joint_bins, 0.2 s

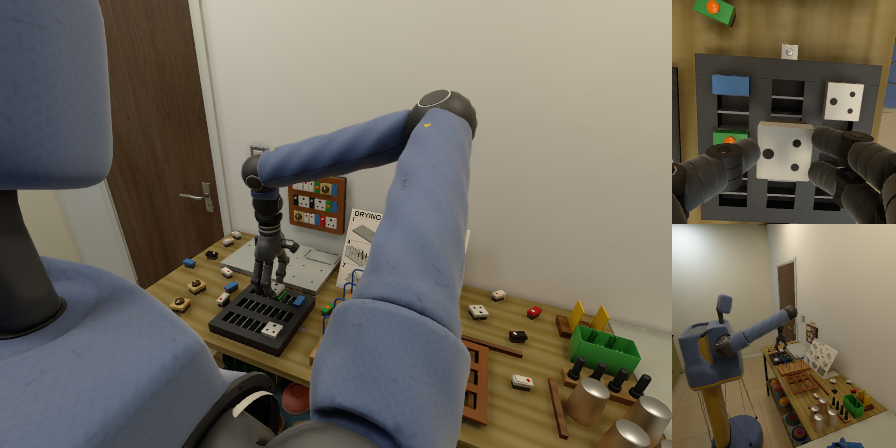R joints 113 1 -109 104 -67 19 11, 623 194 142, -2 -1 -100, -100 -2 2, 39, tips 0 -31 176, 15 31 178, -15 31 178. Torso joints 691. Base. Camera -18 -268 738, 82 34 -45, 39 -92 2

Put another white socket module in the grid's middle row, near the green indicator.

119 122 123 125 132 119 130 41 128 128 128 128 128 128 128 128 128 129 128 128 128
